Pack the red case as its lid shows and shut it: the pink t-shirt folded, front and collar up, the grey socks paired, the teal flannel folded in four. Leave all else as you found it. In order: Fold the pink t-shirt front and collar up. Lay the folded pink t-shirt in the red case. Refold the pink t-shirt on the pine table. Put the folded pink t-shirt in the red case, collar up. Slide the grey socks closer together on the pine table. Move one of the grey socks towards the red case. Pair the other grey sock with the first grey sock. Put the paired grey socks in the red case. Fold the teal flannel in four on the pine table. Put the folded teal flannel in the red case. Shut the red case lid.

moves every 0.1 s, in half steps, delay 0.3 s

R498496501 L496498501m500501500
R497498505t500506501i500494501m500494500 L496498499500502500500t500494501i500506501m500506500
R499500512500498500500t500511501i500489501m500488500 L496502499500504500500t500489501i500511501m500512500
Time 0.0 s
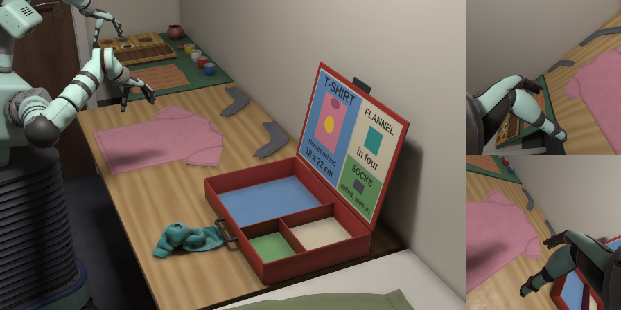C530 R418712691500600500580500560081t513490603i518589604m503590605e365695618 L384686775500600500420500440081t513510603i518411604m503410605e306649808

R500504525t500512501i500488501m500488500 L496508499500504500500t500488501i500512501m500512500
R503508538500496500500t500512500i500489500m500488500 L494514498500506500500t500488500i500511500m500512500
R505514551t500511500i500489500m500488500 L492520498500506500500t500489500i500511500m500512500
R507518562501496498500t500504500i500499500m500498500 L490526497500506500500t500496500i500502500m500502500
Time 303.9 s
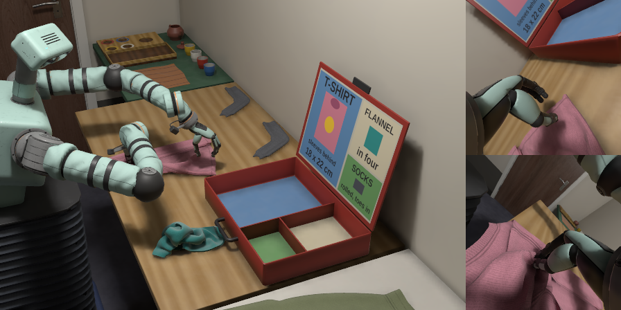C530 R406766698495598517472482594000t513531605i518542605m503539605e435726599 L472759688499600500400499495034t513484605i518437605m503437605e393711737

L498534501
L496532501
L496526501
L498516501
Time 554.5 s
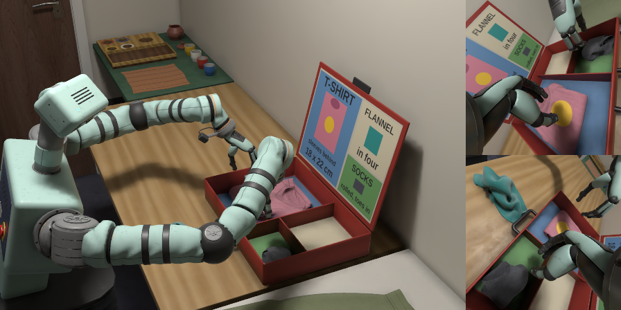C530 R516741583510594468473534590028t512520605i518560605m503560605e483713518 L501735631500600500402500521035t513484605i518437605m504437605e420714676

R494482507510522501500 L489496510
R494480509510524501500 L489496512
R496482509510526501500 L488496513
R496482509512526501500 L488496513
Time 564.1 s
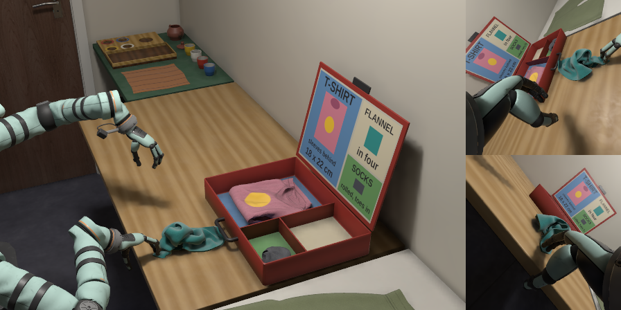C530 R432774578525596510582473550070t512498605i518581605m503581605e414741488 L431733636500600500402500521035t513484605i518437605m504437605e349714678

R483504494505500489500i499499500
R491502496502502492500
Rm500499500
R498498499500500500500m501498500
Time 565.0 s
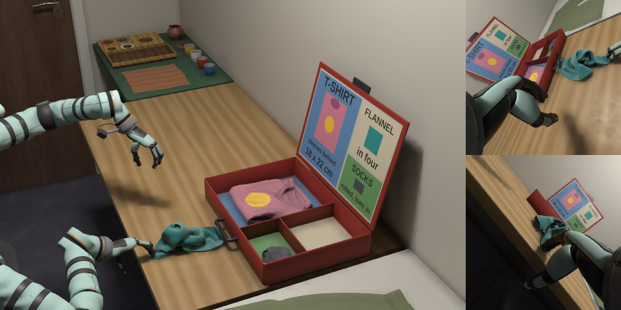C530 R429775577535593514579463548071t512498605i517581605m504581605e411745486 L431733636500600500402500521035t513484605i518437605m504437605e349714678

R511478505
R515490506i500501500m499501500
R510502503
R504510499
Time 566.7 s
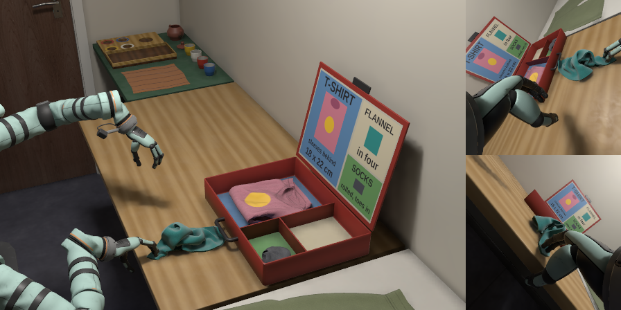C530 R431775577540590516577457547056t513506605i518574605m503575606e411746485 L431733636500600500402500521035t513484605i518437605m504437605e349714678

R489504495505500487500t500502500i500500499
R488502497505500487500t500501500i500501500m500495500e495508497
R488502497505500487500m500495500
R488500497505500487500
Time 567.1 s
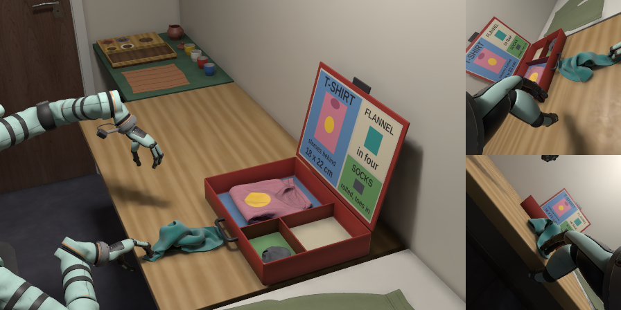C530 R430775577550584520572447545038t513518604i517568605m503569605e408750484 L431733636500600500402500521035t513484605i518437605m504437605e349714678

R488500497505500487500t500505499i500496500m500498499
R489498495505500487500t501520495i500485498m500493498
R489498495506500485500t500499500i500496500m500496500
R488500497505500487500t500499500i500498500m500499500
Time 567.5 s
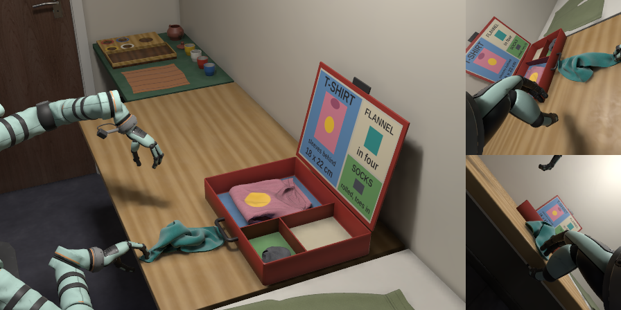C530 R428776576558578524566438542040t513516604i518570605m503567606e407752484 L431733636500600500402500521035t513484605i518437605m504437605e349714678

R490500497502500492500t499489502i500500501m500500501
Ri500498500
Ri500497500
Rm500498500
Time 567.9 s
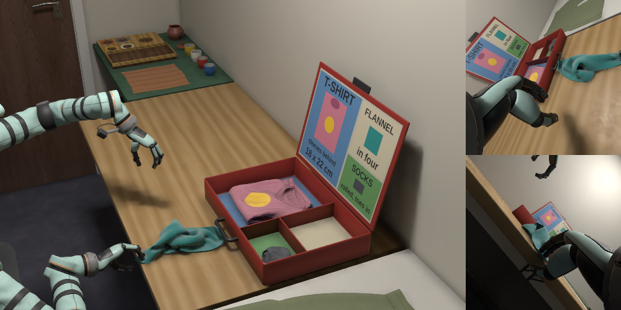C530 R426776576565571527560430540030t513522604i518565605m503564605e405755483 L431733636500600500402500521035t513484605i518437605m504437605e349714678

Ri500497500
Rt500503500i500496500m500496500
R500496500501500496500t500505500i500494500m500494500
R502496501504498493500i500494500
R500496500504498491500t500504500i500493499m500494499
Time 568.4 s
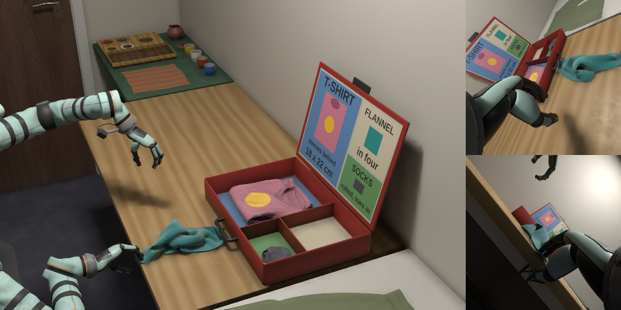C530 R426776576565571527559430540034t512517604i518564606m503563606e405755483 L431733636500600500402500521035t513484605i518437605m504437605e349714678

R498496501504500493500t500504500i500493499m500493499
R498496501502500492500t500504500i500493499
R498496499503500490500t500504500i500495500m500495500
R498496499t500504500i500495500m500495500e503500505
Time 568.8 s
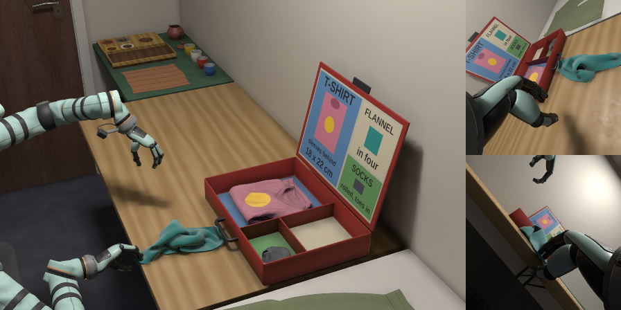C530 R426775576569566529555426538022t512522604i518557605m503556605e404755483 L431733636500600500402500521035t513484605i518437605m504437605e349714678

R498496499503500497500t500504500i500495500m500494500e505498505
R498494499t500504500i500494499m500494499e503498503
R496494499t500504500i500493499m500493499e501498502
R496494499t500505500i500494500m500493499
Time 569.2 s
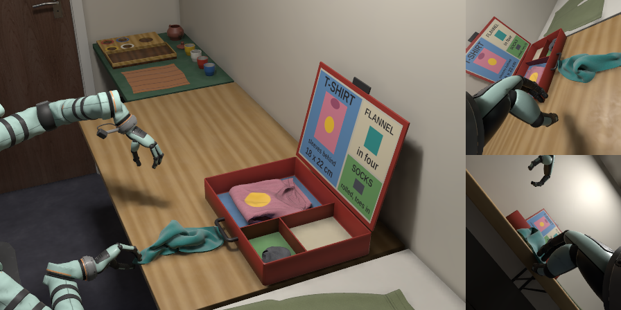C530 R426774576572562530551422537013t513527605i518553606m503552606e404755483 L431733636500600500402500521035t513484605i518437605m504437605e349714678

Rt500505500i500495500m501493499
R498496499t500505500i500494500m501493499
Rt500505500i500493499m500497499
Rt500507500i500492498
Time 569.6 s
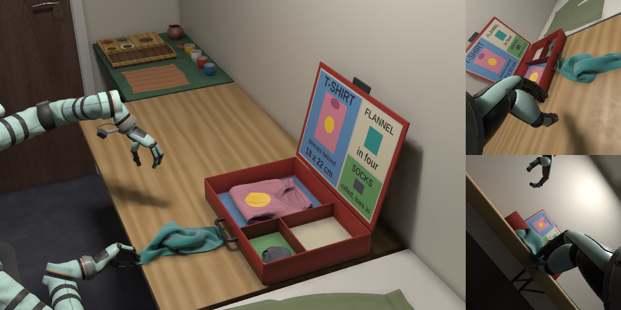C530 R426773576573562530551422536003t513532605i518548606m503548607e405755483 L431733636500600500402500521035t513484605i518437605m504437605e349714678

Rt500509499i500492497
Rt502518493i498487495m501490496
Rt504534484i496476489m502484493
Rt506543473i495469482m502480490
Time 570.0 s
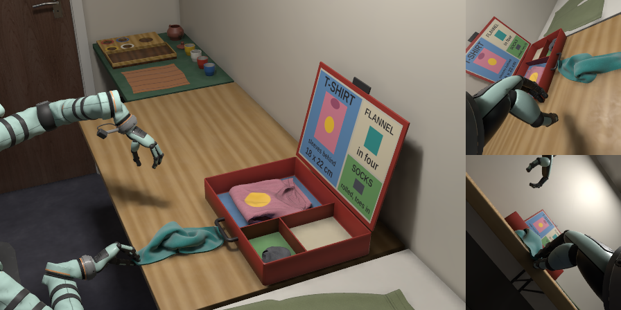C530 R426773576573562530551422536001t512533606i519545606m503547607e405755483 L431733636500600500402500521035t513484605i518437605m504437605e349714678

hold
Rt507543474
hold
hold
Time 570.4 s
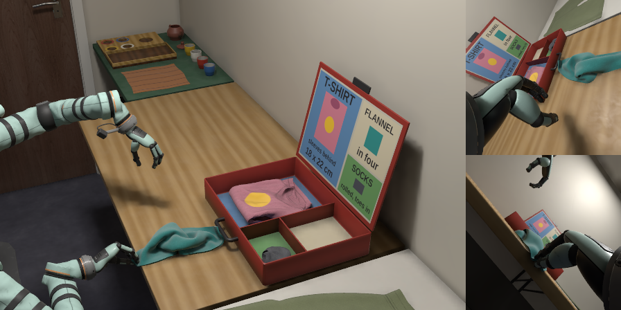C530 R426773576572562530551422536000t511535606i518541605m502543606e405755483 L431733636500600500402500521035t513484605i518437605m504437605e349714678

R500492500
R502486501
R502478501498500499500
R502470499
R502462499499498498500
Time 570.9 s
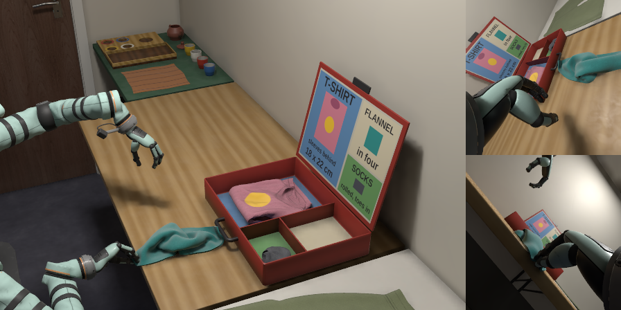C530 R426772576573562530551422536000t511535605i518541605m503543606e405755483 L431733636500600500402500521035t513484605i518437605m504437605e349714678

R504460499e515476500
R508452500498498499500e518470501
R513442499496498501500e519464499
R516432500496498501500e521456497
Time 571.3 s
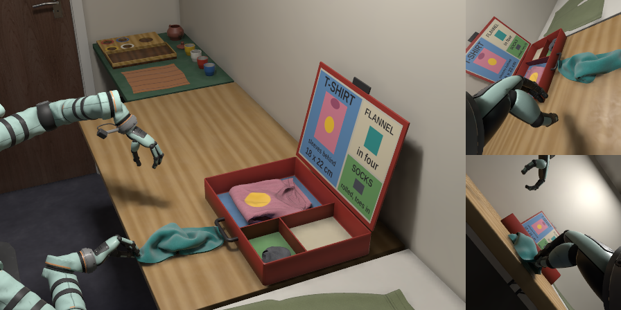C530 R427765576573562530550422538000t511535605i518541605m503543606e407751483 L431733636500600500402500521035t513484605i518437605m504437605e349714678

R522422502496496499500e525446498
R526414503496496499500e526440496
R527414501496498501500e521436497
R524420502496498501500e517438496
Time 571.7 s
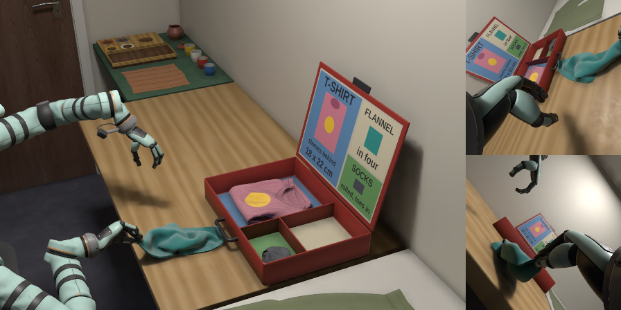C530 R431751576572563530549424542000t511535605i518541605m503543606e412742482 L431733636500600500402500521035t513484605i518437605m504437605e349714678

R522428502496496499500e513446497
R516446500e509460496
R510464501498498499500
R504480501
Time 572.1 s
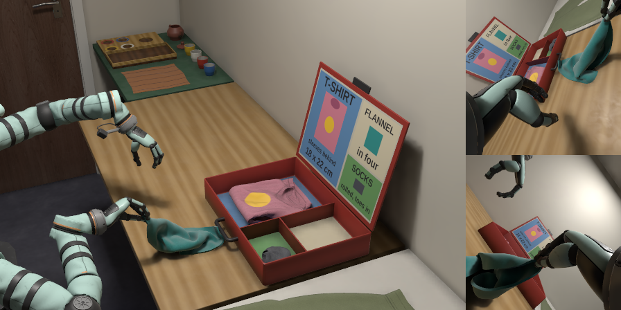C530 R437734577571564529548425545000t511535605i518541605m503543606e415728481 L431733636500600500402500521035t513484605i518437605m504437605e349714678

hold
hold
hold
hold
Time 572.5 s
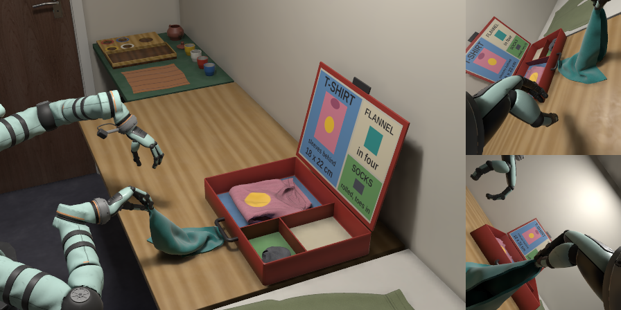C530 R439729577571564529548425546000t511535605i518541605m503543606e416725481 L431733636500600500402500521035t513484605i518437605m504437605e349714678

R498498499
R498498501499500502500
R498498501
hold
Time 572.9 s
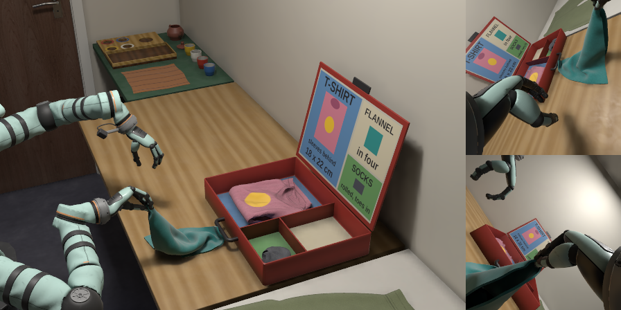C530 R439729577571564529548425546000t511535605i518541605m503543606e416725481 L431733636500600500402500521035t513484605i518437605m504437605e349714678

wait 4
R498498499496498499500 L493506488501496496500t500505500i500495500m500495500
R499498498494494498500 L486516474502492492500t500511500i500489500m500489500
R499498496492492498500 L480528458503488488500t500515500i500484500m500485500
R499496496490492497500 L475538444504486486500t500517500i500483500m500483500
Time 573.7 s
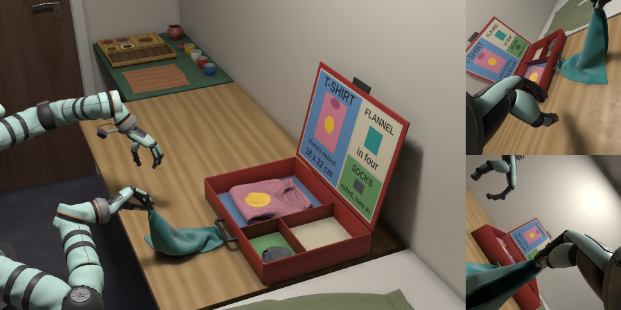C530 R439730577571565529548426547000t511535605i518542605m503543606e416724481 L431733636500600500402500521035t513485605i518437605m504437605e349714678

R499498496488490497500 L473546435504484486500t500513500i500489500m500488500
R499498496488490497500 L474552433504484486500i500494500
R499498496488490499500 L479552437504484485500
R499498496488490499500 L486548443504486486500
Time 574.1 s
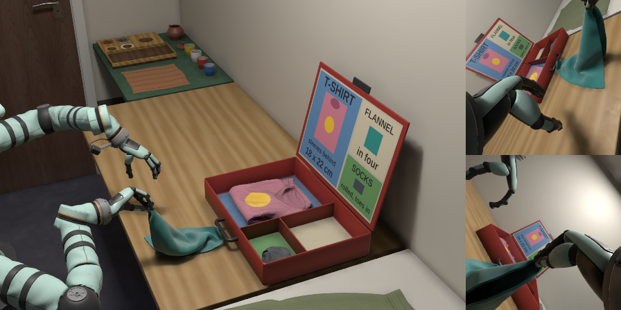C530 R439730577570565529544429554000t511536605i518541605m503543606e415721477 L427741625509600503401509511072t513502605i518418606m504419606e349719677

R499498496490492497500 L492542450503488488500
R499496498492492498500 L496540458503490490500
L500538461503492490500
R498496501 L501538463501494490500
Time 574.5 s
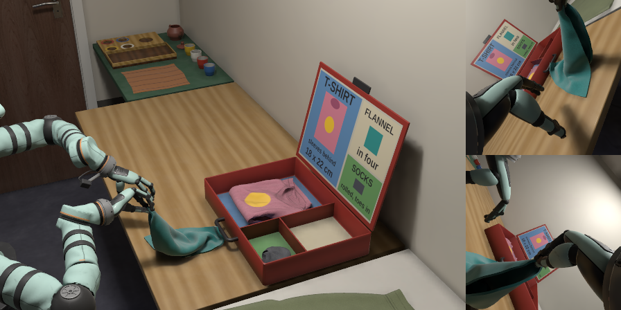C530 R440730576569567528539433564000t511536605i518541605m503543606e414716474 L424753612519598508402519500079t513507604i518414605m504415605e354727671

R498498501 L500536467501494490500
L499534471503492490500
L500532477502492492500
L500528485500494492500
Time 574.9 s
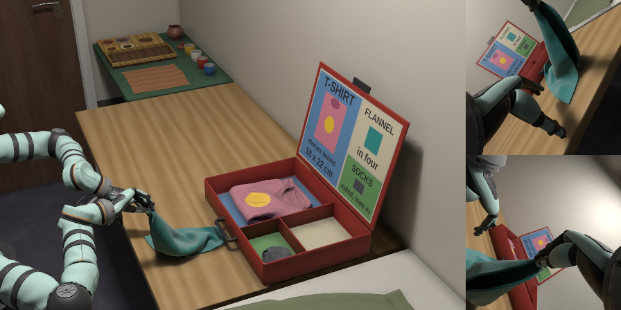C530 R440730575569567528536434566000t511536605i518541605m503543606e414715474 L425762604526596510404527494079t513507604i518415605m504415605e358735664

L498526491502496492500
L497524495502498494500
L496522499501500496500
L496520499
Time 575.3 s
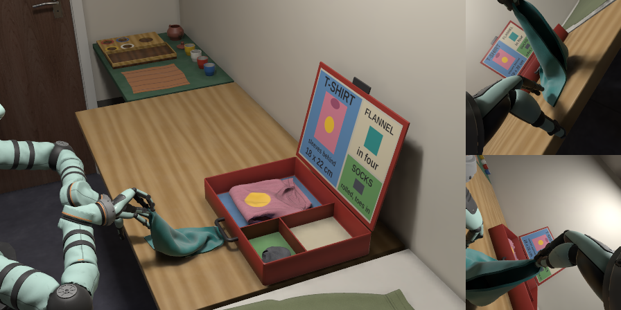C530 R440731575569567529536434566000t511536605i518541605m503543606e414716474 L425769599531594513406533489079t513507604i518415605m504415605e359742659

L496514499501500498500
L498508499501500496500
hold
hold
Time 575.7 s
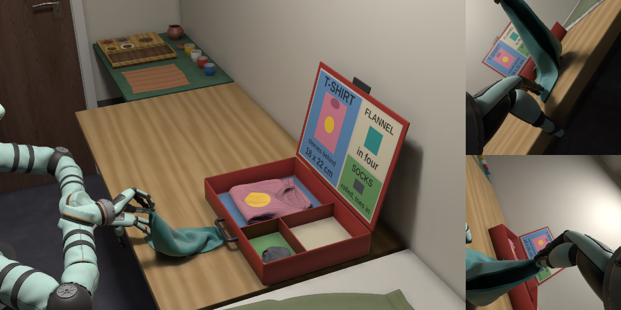C530 R440731575569567529536434566000t511536605i518541605m503543606e414716474 L425775599533593514407535489079t513507604i518415605m504415605e358745658

L498498501
hold
hold
hold
R498496501 L498498501
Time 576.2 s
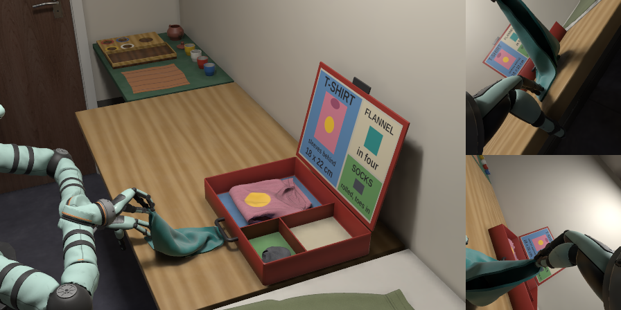C530 R440731575569567529536434566000t511536605i518541605m503543606e414716474 L425776599535593514407536490080t513507604i518414605m504415605e357745658

L497498503
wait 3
R496496501 L494498498501500496500t500494500i500504500m500505500
L491498496504500491500t500488500i500510500m500511500
R494498498 L489500495505500489500t500489500i500511500m500512500
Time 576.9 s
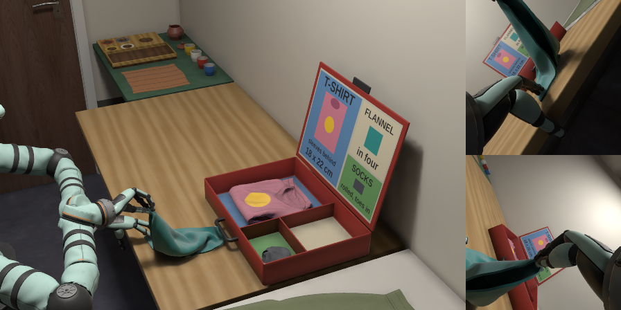C530 R440730575569567529536434566000t511536605i518541605m503543606e414716474 L425776599535593514407536490080t513507604i518414605m504415605e357745659

R495500497 L489500495503500488500t500490500i500511500m500512500e498502499
R495502495 L488500497505500489500t500489500i500512500m500512500e498502499
R495502495 L490500497504500491500t500490500i500512500m500512500
R493502494 L491502496504500491500t500496500i500511500m500505500
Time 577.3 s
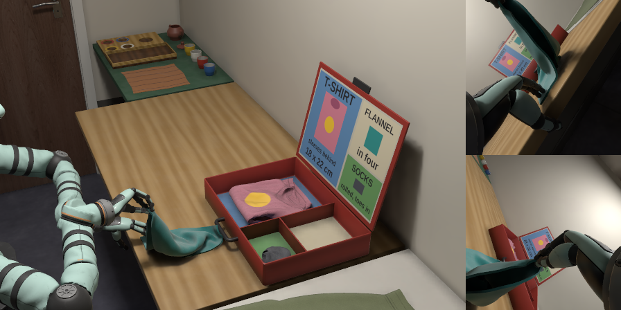C530 R439731575569567529536434566000t511536605i518541605m503543606e413716473 L424776598542589517411544491057t513494605i517424605m503425605e356747658

R493502494 L489504495504502491500t500497500i500505500m500506500
R493502494 L489502495504502491500i500502500m500502499
R491504494 L488502497504500491500t501486497i500510499m500507498
R491504494 L488502497504500491500t500499500i501500500m500505500
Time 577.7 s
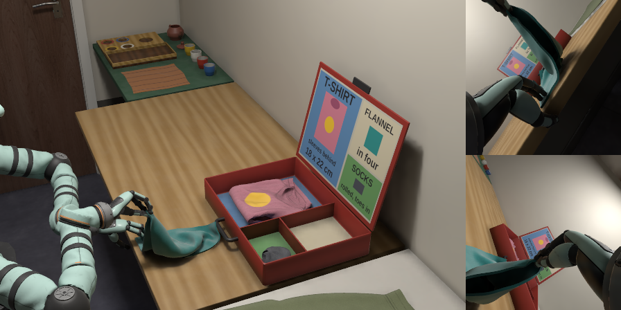C530 R438732574569567529536434566000t511536605i518541605m503543606e413716472 L422776598549585520415552493042t513486605i517431605m503432606e355749658

R493502494 L489500495503500490500t500488497i500510499m500506499
R493502494 L489500495503500490500t499505501i501500500m500501500
R493502494 L488500497505500489500t500494499i500506499m500504499
R495500497 L490498497505500489500t500507501i500504500m500501500
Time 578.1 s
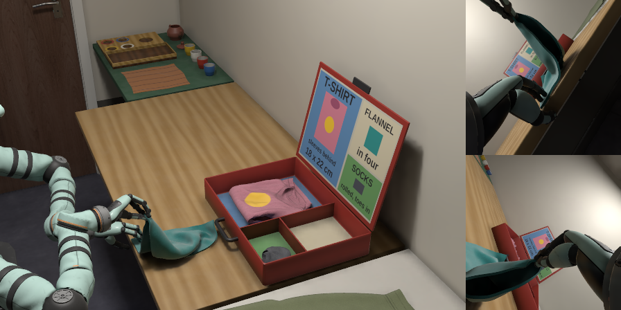C530 R437733572569567529536434566000t511536605i518541605m503543606e412716470 L421776597556580523419558494032t513479604i518433605m503435605e354751657

R495500497 L489498495505500489500i500505500
L487498495505500489500
R496498499 L488498497504500491500i500503500e501502498
L492498498e504498499
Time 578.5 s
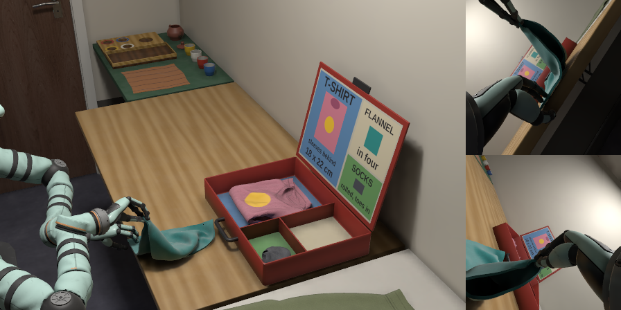C530 R436734571569567529536434566000t511536605i518541605m503543606e411717469 L419776596562574526424565497031t513481604i518436605m503437605e353754656

Re501494502 L496498499501500498500
Li500502500
hold
hold
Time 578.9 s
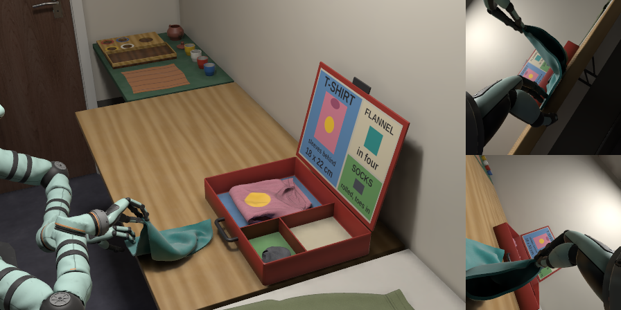C530 R436735571569567529536434566000t511536605i518542605m503543606e411716469 L418776595565571527427568498033t513483604i518438605m503437605e353754655

L498498501
hold
Lt500498500i500505499m500502500
L499496502501500496500t500496500i500506500m500505500
L502496501502500492500t500496500
L502496501504500493500t500496500i500505500m500505500
L500496500504500493500t500496500i500507499m500505500
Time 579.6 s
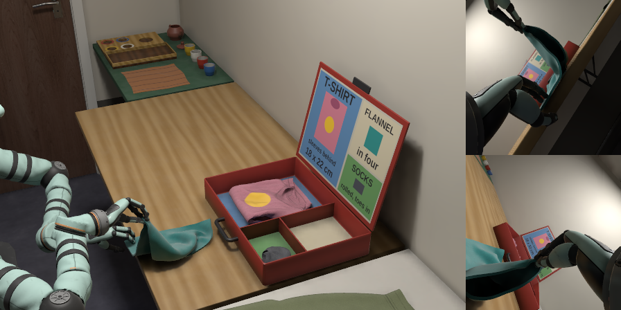C530 R436735571569567529536434566000t511536605i518542605m503543606e411716469 L418775595566570527428569498030t513482604i518439605m503439605e353754655

L498496499503500490500m500505500
L498496499503500490500t500496500i500506500m500505500
L498494499503500495500i500506500m500505500
L497494497503500497500t499496500i500506500m500505500
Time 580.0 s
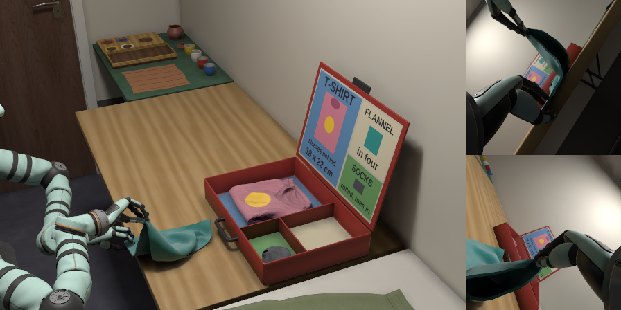C530 R436735571569567529536434566000t511536605i518542605m503543606e411716469 L418775595571565529433574500020t513477604i518444605m503445605e353755655

L497494497t499496500i500508499m500505500
L498494499t500496500i500508499m500505500
L498494499t500496500i500508499m500506500
Lt500496500i500507499m500506499
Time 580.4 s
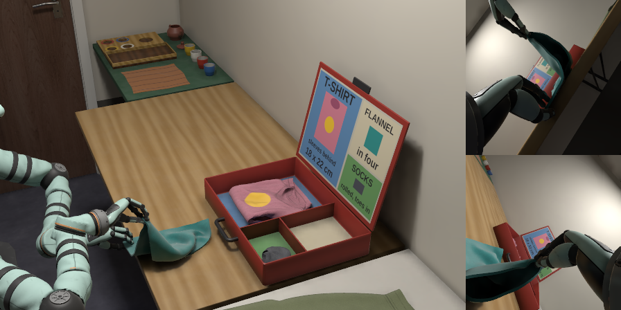C530 R436735571569567529536434566000t511536605i518542605m503543606e411716469 L418774595573562530435576501011t513473604i518449606m503451606e353755654

Lt500495500i500508499m500507499
Lt500495500i499503499m501507499
L498498499t500494500m501507499
Lt500492500m501503499
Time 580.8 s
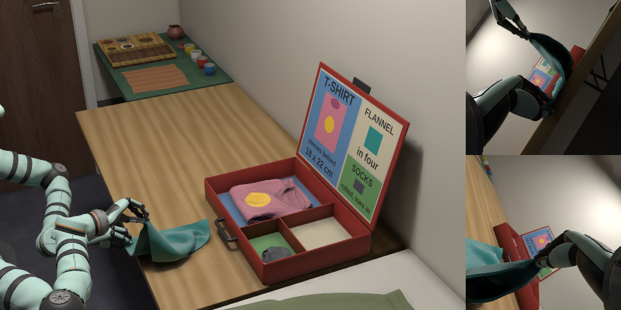C530 R436735571569567529536434566000t511536605i518542605m503543606e411716469 L418773595573562530435576501003t513470605i519454607m503456606e353755654

Lt500491499
L498500501t501481493i499512496m501510495
Lt503467483i498524489m501516491
Lt505458473i497531483m502520488
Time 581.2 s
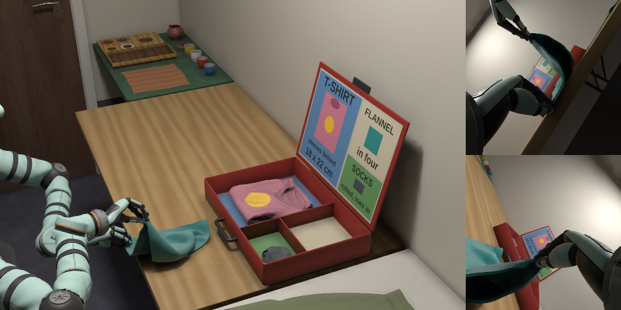C530 R436735571569567529536434566000t511536605i518542605m503543606e411716469 L418773594573562530435576501000t513467606i518453606m503455608e353755654

hold
hold
hold
R498496499 L497490503
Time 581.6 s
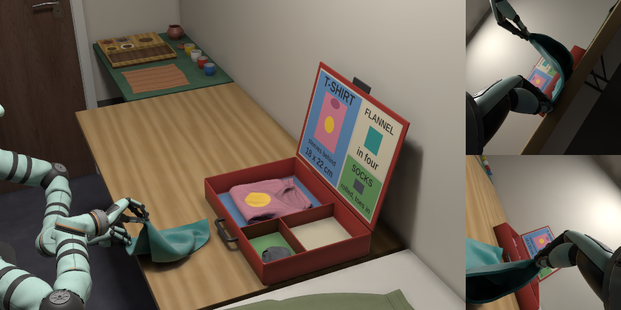C530 R436735571569567529536434566000t511536605i518542605m503543606e411716469 L418773594573561530435576502000t514466606i518456606m503459606e353755654

R498492499 L498478506
R498490499 L497464510e507482512
R499490498 L497456512m502514491e509478515
R499488496500502500500 L498452514e506476518
R501486498502502501500 L501446519500502500500e503470521
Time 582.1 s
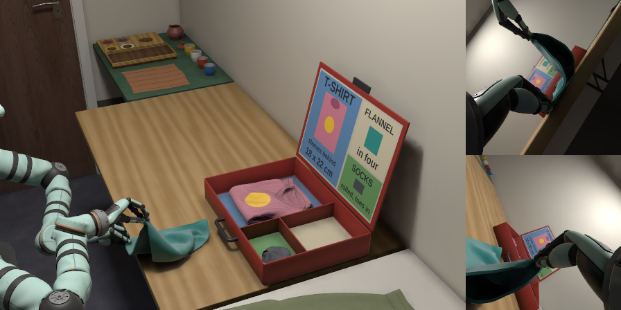C530 R437734570569567529536434566000t511536605i518541605m503543606e411715469 L418770595573562530435576501000t514466606i518456606m503462605e354753656

R502482499504502499500 L504442526501502502500e503462528
R502480499 L505438528e503458530
R504480499502504501500 L505436530501500502500e501456529
R504478501504504501500 L507436531501502502500e500452531
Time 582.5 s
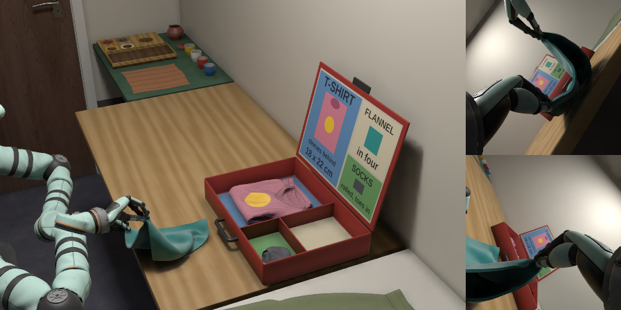C530 R437732570569567529537434565000t511536605i518541605m503543606e410714468 L419759599573562529434575502000t514466606i518456606m503462605e355747661

R504480501 L507442529502502501500e499456529
R504484501502502499500 L506450526502500501500e496460524
R502486501502504499500 L503462519501500502500e495468517
R500490500 L501476513501502502500
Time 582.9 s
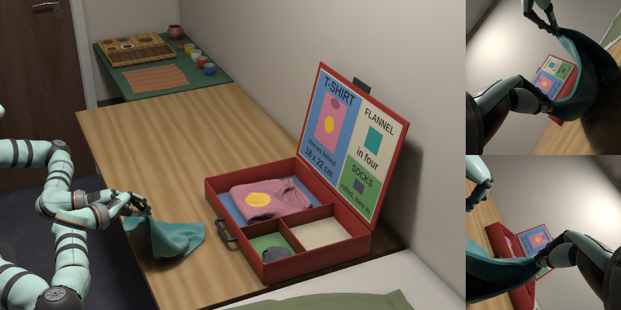C530 R438728569569566529539432562000t511536605i518541605m503543606e410712468 L420746605572563529433574504000t514466606i518456606m503462605e355737667

R498494499502500501500 L498488506
hold
R498496501
hold
